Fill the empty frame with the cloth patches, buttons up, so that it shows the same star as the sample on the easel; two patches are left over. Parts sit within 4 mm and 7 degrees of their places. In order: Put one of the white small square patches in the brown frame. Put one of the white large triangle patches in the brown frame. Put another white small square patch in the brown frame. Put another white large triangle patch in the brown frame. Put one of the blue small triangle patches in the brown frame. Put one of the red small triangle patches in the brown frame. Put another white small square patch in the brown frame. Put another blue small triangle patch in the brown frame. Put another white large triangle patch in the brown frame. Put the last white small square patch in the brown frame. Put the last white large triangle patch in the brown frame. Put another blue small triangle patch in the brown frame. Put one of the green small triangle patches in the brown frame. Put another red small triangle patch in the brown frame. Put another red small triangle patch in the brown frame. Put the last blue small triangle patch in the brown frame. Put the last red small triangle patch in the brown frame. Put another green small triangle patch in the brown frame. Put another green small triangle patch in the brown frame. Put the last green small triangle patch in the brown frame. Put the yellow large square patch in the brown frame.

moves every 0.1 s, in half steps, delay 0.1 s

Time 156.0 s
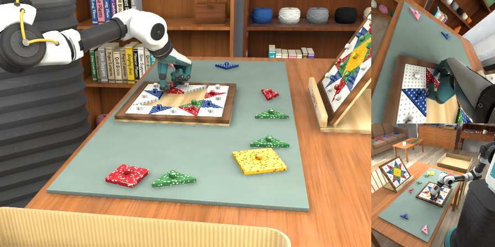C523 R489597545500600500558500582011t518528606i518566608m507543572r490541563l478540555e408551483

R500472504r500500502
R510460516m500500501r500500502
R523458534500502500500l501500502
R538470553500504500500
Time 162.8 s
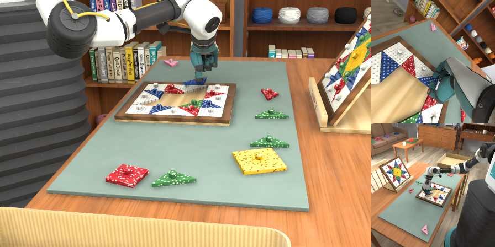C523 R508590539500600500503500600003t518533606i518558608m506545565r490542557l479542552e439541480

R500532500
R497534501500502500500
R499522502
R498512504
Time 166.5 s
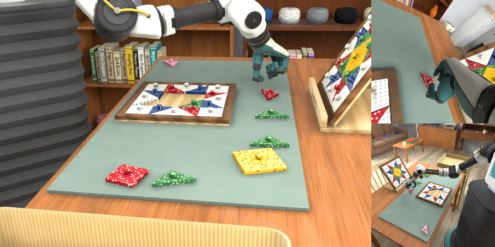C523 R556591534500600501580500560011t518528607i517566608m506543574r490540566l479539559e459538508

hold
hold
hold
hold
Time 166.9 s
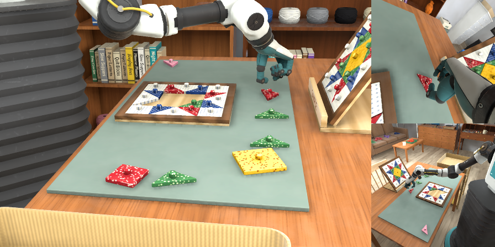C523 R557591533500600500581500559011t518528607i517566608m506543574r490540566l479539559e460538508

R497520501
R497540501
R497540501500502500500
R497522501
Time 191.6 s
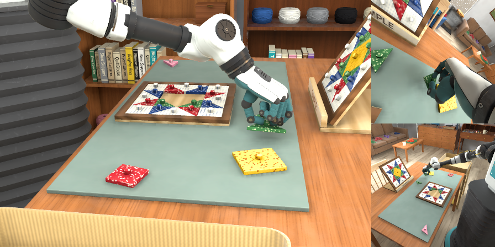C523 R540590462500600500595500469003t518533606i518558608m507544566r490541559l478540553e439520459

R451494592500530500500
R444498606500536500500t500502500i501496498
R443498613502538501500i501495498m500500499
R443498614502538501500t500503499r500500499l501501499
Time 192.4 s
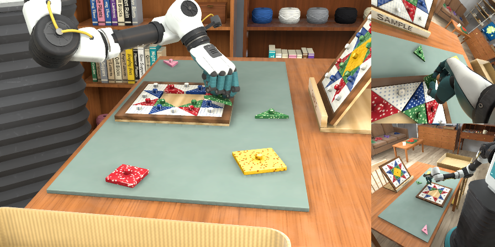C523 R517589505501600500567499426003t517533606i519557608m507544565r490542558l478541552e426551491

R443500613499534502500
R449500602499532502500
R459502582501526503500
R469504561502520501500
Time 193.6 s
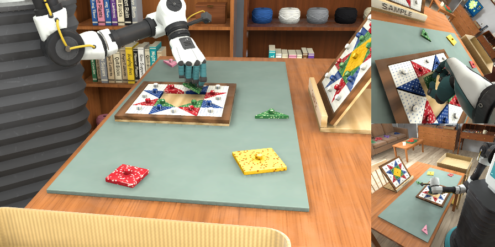C523 R505592530500600500545500411003t517533606i519557608m507544565r490543558l478541552e419559525

R497522501
R499512502
R501506503
R507500504
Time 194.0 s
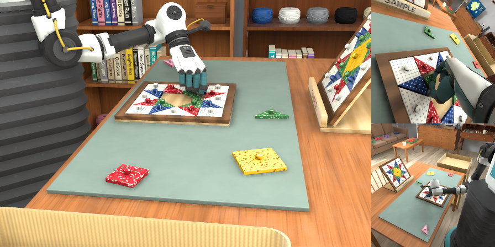C523 R505597530500600500547500412003t517533607i519557608m507544565r490543558l478541552e418559524

R509498504
R509498504
R506500505
hold
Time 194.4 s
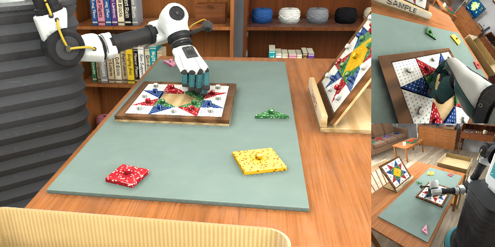C523 R507598531500600500547500412003t518533607i519558608m507544565r490543558l478541552e420559525

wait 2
Rt500501499i500497499
Rt501500500i500499500
Rt500498500i500502500
Rt500495502i500504500
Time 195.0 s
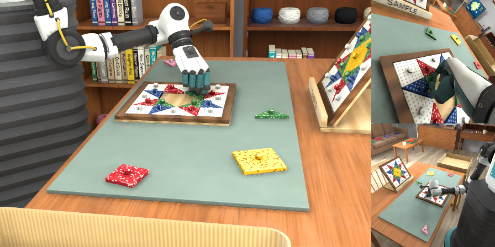C523 R507598531500600500547500412004t518532607i518558608m507544565r490543558l478541552e420559525

Rt499494501i499508500m500500502r500500502l500500502
Rt500494501i499508500m500499505l500499504
Rt500495500i499504500m500500506r500497504
Rt500497499m500500506r500498504l501498505
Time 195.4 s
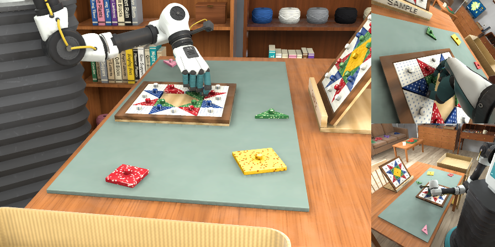C523 R507598531500600500547500412013t517527607i518566608m507544569r490542560l478540555e420559525

R499492502t500499499m500500505r500498506l501499504
R499480502t500504499i500498499m500500502r500500503l501499502
R507464495500496500500t500506499i500496499m500500497r500501498l500501498
R522454482500488500500m500500497r500500497l501500497
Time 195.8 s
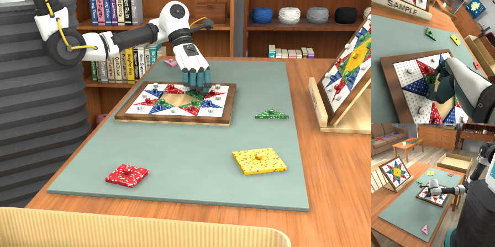C523 R508594531500600500548500412011t517529606i518564607m507544572r490540564l479539558e421559525

R542460465500478500500t500499500i500500501m499500502r500500502l500500501
R561478450500466500500t500498501i499502501r500500502l500500502
R574492437500458500500i500503501m500500502r500500502l500500502
R586496427500452500500i500501500m500500501r500500501l500500501
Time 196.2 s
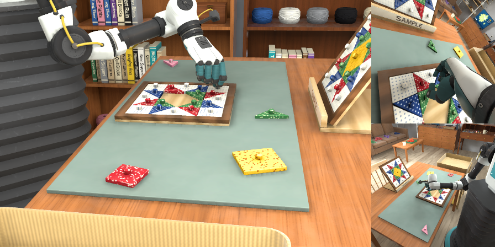C523 R519590521500600500566500425011t517529606i517565608m506544574r490540565l479539559e429556511

R595496422501448498500
R598496422501446498500
R592494423499448497500
R584494430499454497500
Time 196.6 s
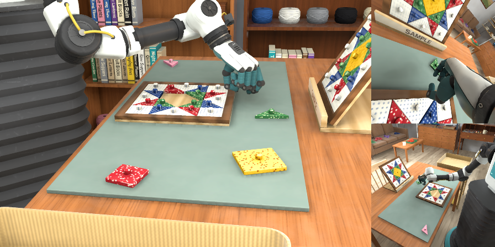C523 R539590505499600500589501454011t517529607i518565608m506543574r490540566l479539559e440547493

R569498443501462498500
R553502457501472498500
R530506475501482498500
R513502488
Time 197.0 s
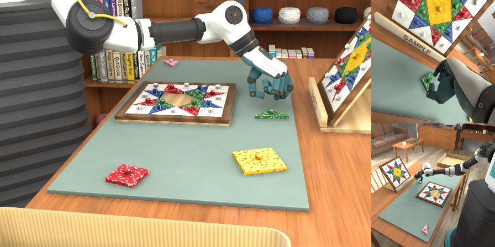C523 R551590496499600500596501473011t517529607i518565608m506543574r490540566l479539559e446541488

R501498498499498497500
hold
hold
R498520504
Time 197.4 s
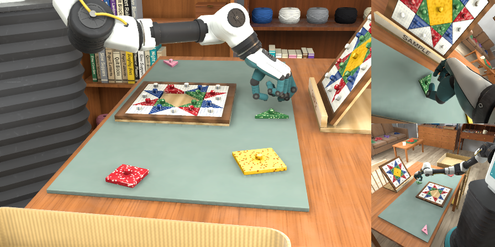C523 R551591495500600500597500475011t517529607i518565608m506543574r490540566l479539559e447540488

R496542503
R496542503
R497524501
R497510501
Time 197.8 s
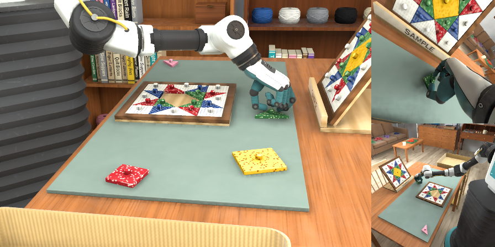C523 R551599496500600500597500475011t517529607i518565608m506543574r490540566l479539559e447542492

hold
hold
Rt500505500i500495500
hold
hold
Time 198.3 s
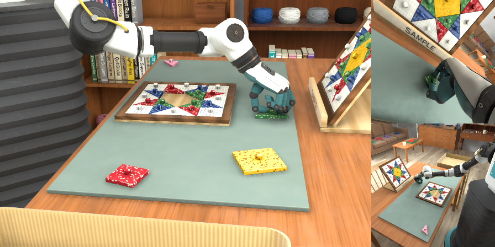C523 R551599495500600500597500475008t517530607i518563608m506543574r490540566l479539559e447542492

Ri500495500
Rt500497500
Ri500495501
Rt500501499i500499499
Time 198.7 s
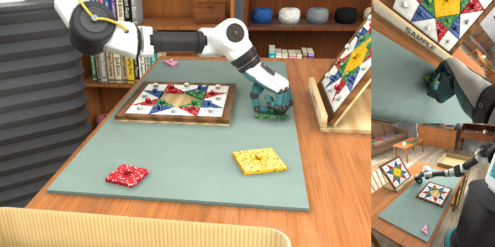C523 R551599495501600500597499475005t517530607i518558608m506543574r490540566l479539559e447542492

Rt501504498i501498498m500500497r500500497l500500498
R497496501l501500497
R499490502t500504499i500496499m500500497
R499480502i500496499m500500497r500500497l501501498
R499468502m500500497l500500498
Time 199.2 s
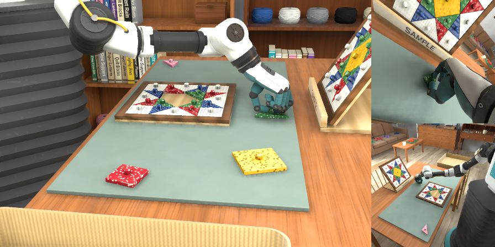C523 R551599495500600500597500475003t518533606i518558608m506543571r491540563l479539557e447542491

R495460502500498500500i501496498m500500497r500500497l500500498
R481458511500494500500m500500497r500500497l500500498
R461462523500488500500
R436474537500482500500m500501497r499501498l500501498
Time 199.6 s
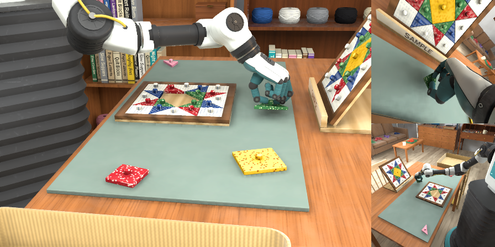C523 R550592496501600500597499476003t517533606i519558608m506544567r491540560l479540554e446541488

R417488550502476501500
R401496560502470501500
R390498568500464500500r500502499l500501499
R384498570499464502500
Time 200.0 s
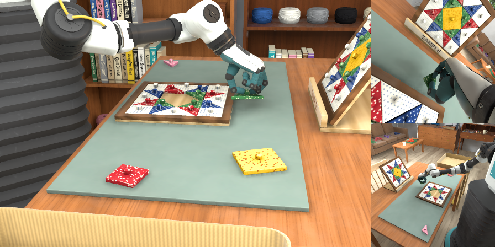C523 R534589505501600500600499492003t517533606i519558608m506544564r490541558l478541553e434541477

R384498571501464503500
R383500573502464501500
R385500572502464501500
R395498566502466501500
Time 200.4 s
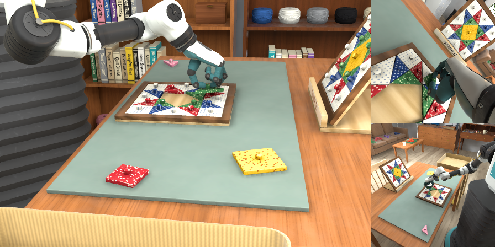C523 R508589521501600500598499521003t517533606i519558608m506545564r490542557l478542552e414543471

R408498559501470503500
R429502547499476502500
R452506534500484500500
R474504521502490501500
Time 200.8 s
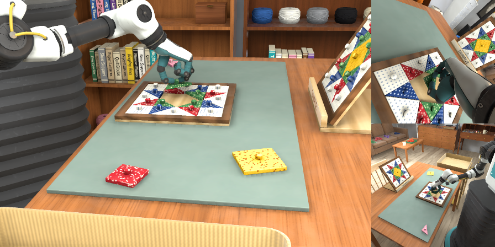C523 R490590532501600500592500539003t517533606i519558608m506545564r490542557l478542552e401547477

hold
R499498502
hold
R499500502
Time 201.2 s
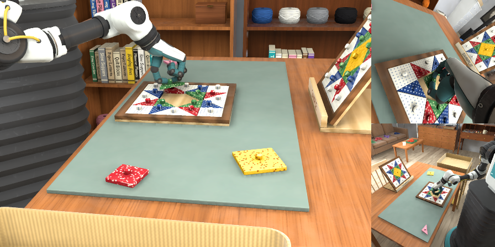C523 R488590533500600501591500542003t517533606i519558608m506545564r490542557l478542552e400547477

R498512504500496500500
R498524504498492499500
R498524504
R501516503
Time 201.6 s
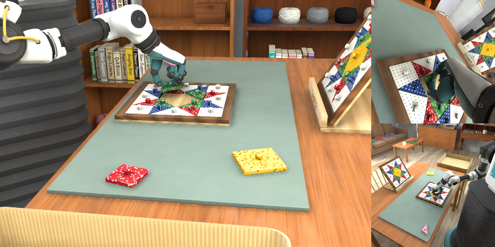C523 R488593533500600500590500545003t517533606i519558608m506545564r490542557l478542552e399548478

R501510503
R501510503
R499508502
R499506502
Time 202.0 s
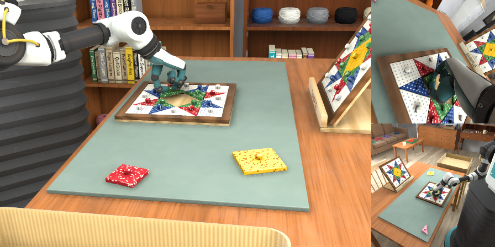C523 R488596533501600500589500545003t517533606i519558608m506545564r490542557l478542552e398549480

R498504504
R496502507500502500500
R496500509
R496500509500502500500
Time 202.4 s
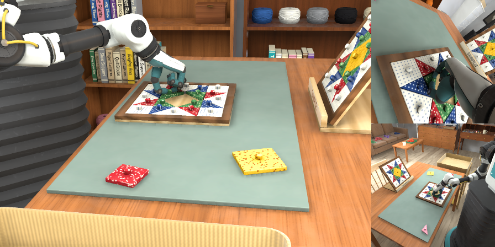C523 R487597534501600500590499544003t517533606i519558608m506545564r490542557l478542552e397550482

hold
hold
hold
Rt500501499i500498499
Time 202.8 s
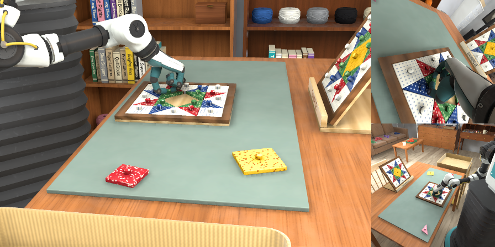C523 R487598535501600500590499544003t517533606i518558608m506545564r490542557l478542552e396550483

Rt499500500i500500501
Rt500498500i500502500
Rt500495502i500504500
R501500503t500494501i499507500m500499502r500500502l500500502
Ri499507500m500499505l500498504
Rt500496500i499504500m500500506r500498506l500499503
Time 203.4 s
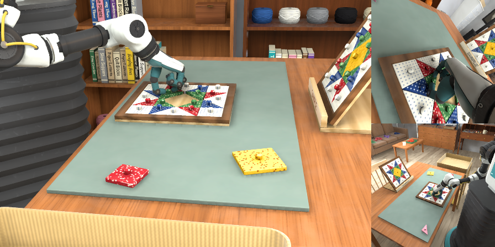C523 R487598535501600500590499544011t517528607i518564608m506544566r490542559l478541554e396550483

Rt500498499m500500506l501498504
R499492502m500500505r500500504l501499504
R499480502m500500504r500500504l501499504
R507466495500504500500t500503499i500497499m500500501r500500502l500500502
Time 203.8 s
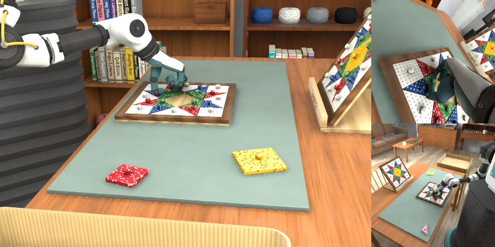C523 R487596535500600500590500544013t517527606i517566608m506543573r490541564l479539559e397550483

R520456479500510500500t501505499i501496498m500500497r500500498l500501498
R537462458500520500500t500501500i500499499m500500501r500499500l501500500
R551478438500528500500t500500501i500501501r500499501l500500501
R562492421500534500500m500500502r500500502
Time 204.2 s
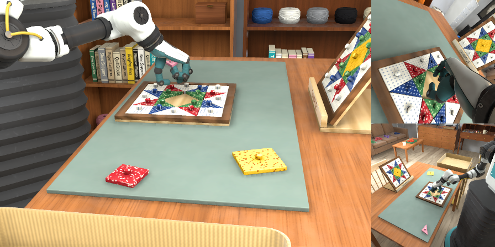C523 R494590526500600501595500532010t517529606i518564607m506543574r490540565l479539559e406542470

R568496409500540500500r500500501l500500501
R569498398498544499500
R568498396498544499500
R565496394498544499500
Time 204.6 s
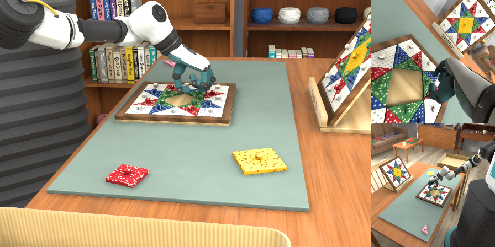C523 R508590506500600500600500503010t517529606i518565608m506543574r490540566l479539560e421525456

R561496392500544500500
R555496391500544500500
R551496389498544499500
R549496386498544499500
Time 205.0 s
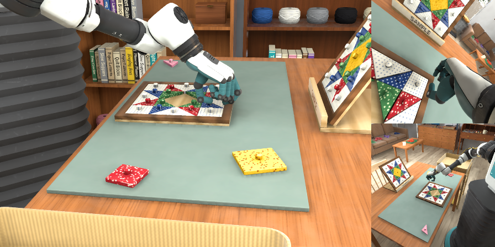C523 R520590483500600500596500472010t517529606i518565608m506543574r490540566l479539560e431510450

R545496384498544499500
R539494383498544499500
R536496379498544499500
R531496386498542499500
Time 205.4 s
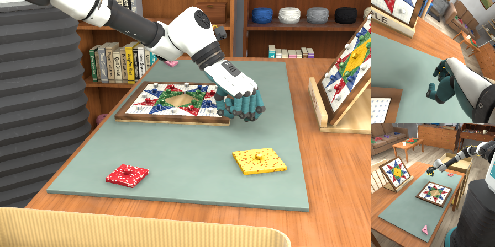C523 R528590461500600500585500447010t517529606i518565608m506543574r490540566l479539560e435508451

R524496394500538500500
R517500412500532500500
R511504434498524499500
R504508462498516499500
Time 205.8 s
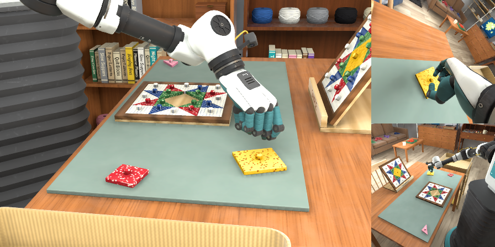C523 R534590438500600501567501426010t517529606i518565608m506543574r490540566l479539560e439515456

R499504484
hold
hold
hold
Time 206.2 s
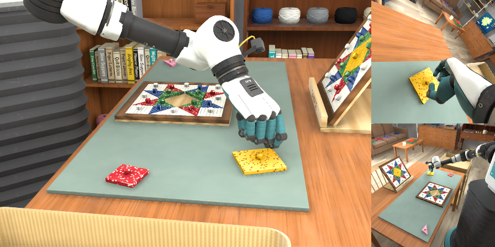C523 R534591436501600500565500424010t517529606i518565608m506543574r490540566l479539560e439517458

R498496504
hold
R498494504
hold
R496494503
hold
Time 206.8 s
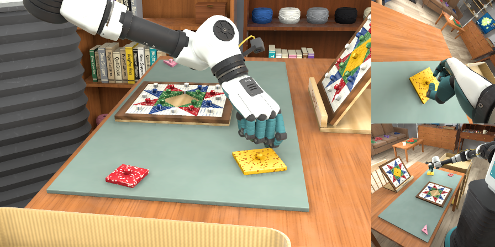C523 R534591436501600500565500424010t517529606i518565608m506543574r490540566l479539560e439517458

hold
R500518500
R501538498
R499542502
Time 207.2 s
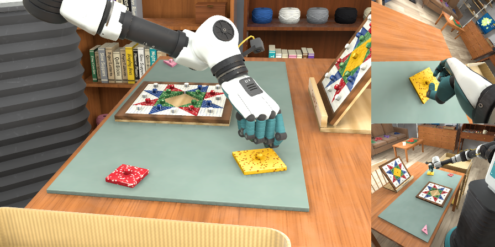C523 R534592436501600500565500424010t517529606i518565608m506543574r490540566l479539560e439519459

R498526504
R496510503
hold
hold
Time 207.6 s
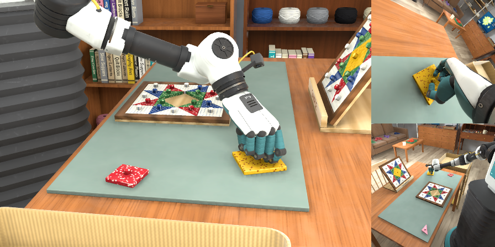C523 R534599436500600500565500424010t517529606i518565608m506543574r490540566l479539560e440526464

hold
hold
R498496499
hold
hold
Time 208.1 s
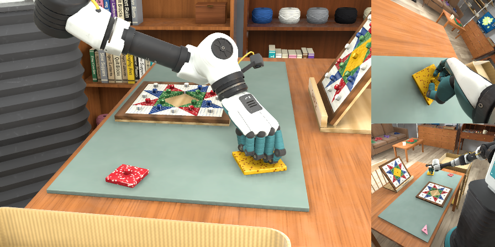C523 R534599436501600500565500424010t517529606i518565608m506543574r490540566l479539560e440526464

hold
Rt500505500i500495500
hold
Ri500495500
Rt500498500i501495500
Ri501495500
